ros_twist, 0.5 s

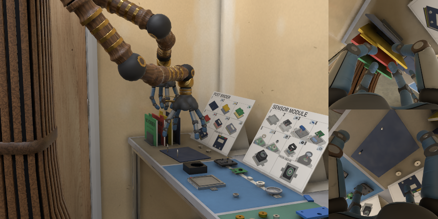R 585 182 117, 0 0 -100, 91 41 0, 195, tips 0 -110 179, 109 0 179, 0 109 179, -109 0 179. L 492 469 197, 0 0 -100, 97 25 0, 56, tips 0 42 179, 33 0 180, 0 -33 180, -33 0 180. Base. Camera 420 -1686 525, 3 99 -16, 100 -3 0

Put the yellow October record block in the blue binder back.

right_twist: {linear: {x: -0.001, y: 0.002, z: -0.003}, angular: {x: 0.00, y: 0.00, z: -0.03}}
right_gripper: {position: 0.195}
right_thumb: {thumb_x: 0.000, thumb_y: 0.000, thumb_z: 0.000}
right_index: {index_x: 0.000, index_y: 0.000, index_z: 0.000}
right_middle: {middle_x: 0.000, middle_y: 0.000, middle_z: 0.000}
right_ring: {ring_x: 0.000, ring_y: 0.000, ring_z: 0.000}
left_twist: {linear: {x: 0.010, y: -0.016, z: -0.006}, angular: {x: 0.00, y: 0.01, z: 0.95}}
left_gripper: {position: 0.027}
left_thumb: {thumb_x: 0.000, thumb_y: -0.020, thumb_z: -0.002}
left_index: {index_x: -0.012, index_y: 0.000, index_z: -0.004}
left_middle: {middle_x: 0.000, middle_y: 0.012, middle_z: -0.004}
left_ring: {ring_x: 0.012, ring_y: 0.000, ring_z: -0.004}
cmd_vel: {linear: {x: 0.000, y: 0.000}, angular: {z: 0.000}}
